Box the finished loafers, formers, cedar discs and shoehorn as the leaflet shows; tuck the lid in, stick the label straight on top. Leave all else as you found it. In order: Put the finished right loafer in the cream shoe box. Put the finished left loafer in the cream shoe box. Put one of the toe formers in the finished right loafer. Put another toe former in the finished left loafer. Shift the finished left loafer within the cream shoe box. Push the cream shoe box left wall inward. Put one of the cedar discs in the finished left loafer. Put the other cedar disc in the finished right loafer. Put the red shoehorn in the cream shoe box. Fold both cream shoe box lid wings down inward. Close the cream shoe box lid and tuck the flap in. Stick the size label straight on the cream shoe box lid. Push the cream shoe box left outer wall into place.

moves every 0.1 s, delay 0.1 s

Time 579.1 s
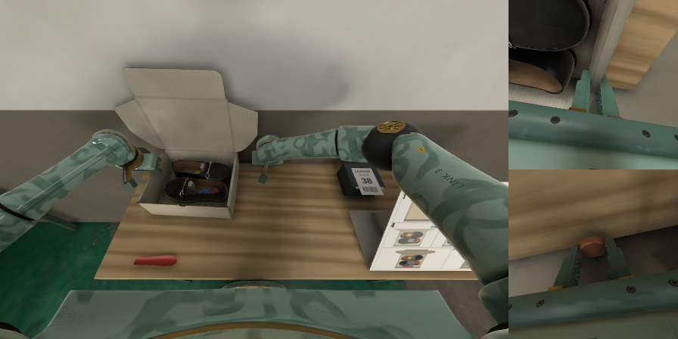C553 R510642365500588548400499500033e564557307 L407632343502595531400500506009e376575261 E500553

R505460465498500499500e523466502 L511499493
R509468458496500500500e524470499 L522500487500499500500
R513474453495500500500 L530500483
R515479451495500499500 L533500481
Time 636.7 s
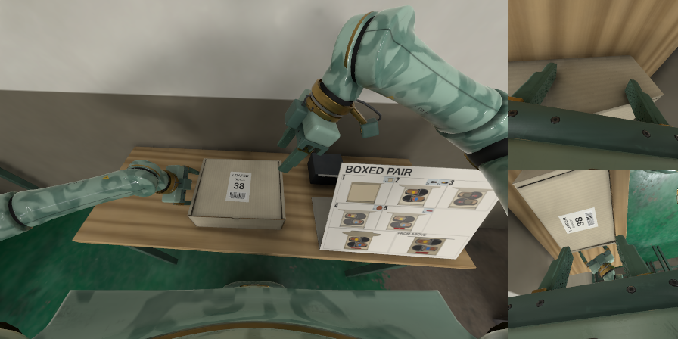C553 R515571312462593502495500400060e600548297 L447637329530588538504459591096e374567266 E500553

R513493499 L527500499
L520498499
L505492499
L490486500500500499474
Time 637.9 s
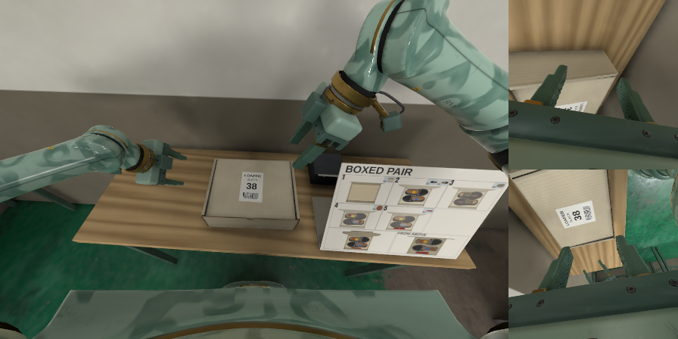C553 R520568312463593501495500400060e605546294 L441609329531587538504459591070e368555263 E500553

L497491500
L499497500
hold
hold
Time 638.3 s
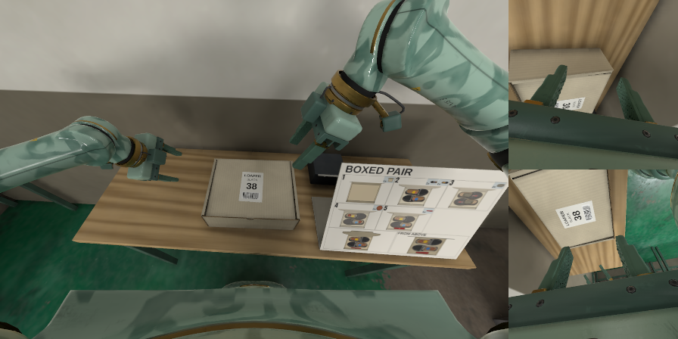C553 R520568312463593501495500400060e605546294 L439605329531587538504459591070e367552262 E500553

hold
hold
hold
hold
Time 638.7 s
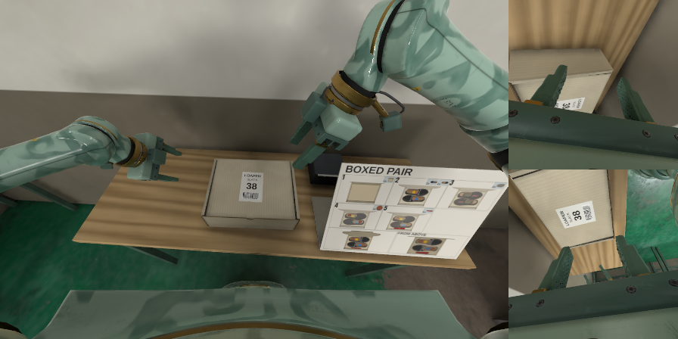C553 R520568312463593502495500400060e605546294 L439605329531587538504459591070e367552262 E500553

hold
hold
hold
hold
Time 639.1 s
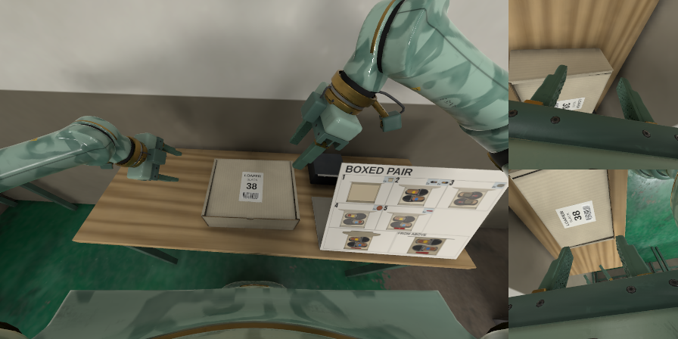C553 R520568312463593502495500400060e605546294 L439605329531587538504459591070e367552262 E500553

done
